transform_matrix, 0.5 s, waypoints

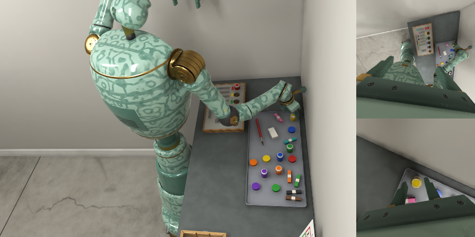R 392 -515 61, 29 -15 -95, -49 -87 -1, 43. L 345 -48 637, 0 0 -100, 0 -100 0, 110. Base. Camera -741 -918 1390, 48 51 -72, 53 -82 -23
right matrix: 0.821 -0.494 0.287 0.392 -0.470 -0.870 -0.151 -0.515 0.324 -0.012 -0.946 0.061; gripper: 0.043
left matrix: 1.000 0.001 -0.001 0.345 0.001 -1.000 -0.001 -0.048 -0.001 0.001 -1.000 0.637; gripper: 0.110
base: 0.000 0.000 0.000

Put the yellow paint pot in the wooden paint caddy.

right matrix: 0.817 -0.501 0.286 0.393 -0.476 -0.866 -0.154 -0.516 0.325 -0.010 -0.946 0.035
left matrix: 1.000 0.000 -0.001 0.345 0.000 -1.000 -0.001 -0.048 -0.001 0.001 -1.000 0.637
